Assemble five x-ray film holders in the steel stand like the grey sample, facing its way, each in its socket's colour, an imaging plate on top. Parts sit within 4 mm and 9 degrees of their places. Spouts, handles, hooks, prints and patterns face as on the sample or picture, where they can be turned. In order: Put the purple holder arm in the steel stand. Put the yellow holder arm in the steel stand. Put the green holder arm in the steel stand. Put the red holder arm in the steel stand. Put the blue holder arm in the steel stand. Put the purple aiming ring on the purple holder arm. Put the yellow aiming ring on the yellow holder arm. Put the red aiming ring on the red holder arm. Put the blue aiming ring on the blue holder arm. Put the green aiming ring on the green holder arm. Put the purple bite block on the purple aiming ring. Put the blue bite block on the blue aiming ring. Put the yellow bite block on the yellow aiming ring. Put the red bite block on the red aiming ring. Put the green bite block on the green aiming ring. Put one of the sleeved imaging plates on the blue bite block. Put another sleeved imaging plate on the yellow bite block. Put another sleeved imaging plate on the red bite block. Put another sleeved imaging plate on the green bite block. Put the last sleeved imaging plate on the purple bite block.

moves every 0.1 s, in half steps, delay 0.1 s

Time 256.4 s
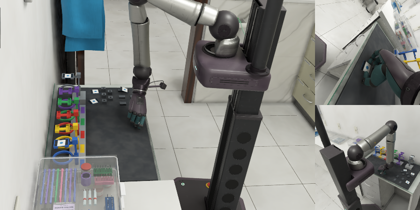C533 R502758598481598497515500401017t517525606i518570607m507544570r491540562l480539555e495620621

hold
Rm500500497r500501497l500501498
hold
R501500504m500500497r500501498l500501498
R503494503
R500482502
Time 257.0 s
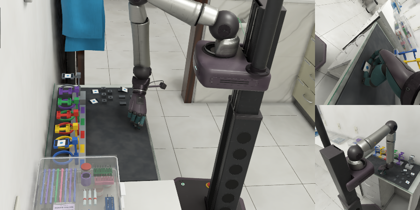C533 R502758598481598497515500401017t517525606i517570607m507544564r490541557l479541552e495620621

R495464495t500506498i501493498m500501498r500501499l500501499
R482448485t500503498i500495498
R462432467500500498500t500503499i500496499m500501500l500501500
R442424449499500496500m500500502r499501500l500500501
R427416438499500494500r499500501
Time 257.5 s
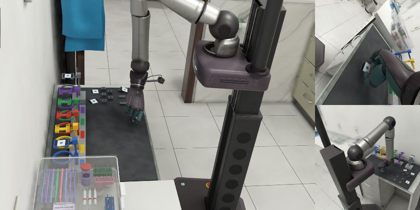C533 R498749595482598497515500401018t517524607i517569608m507545563r490542556l478542551e497612618

R422414433l501499501
R422414433499498494500
R422416433
R420420434499500494500
R420426432499500494500
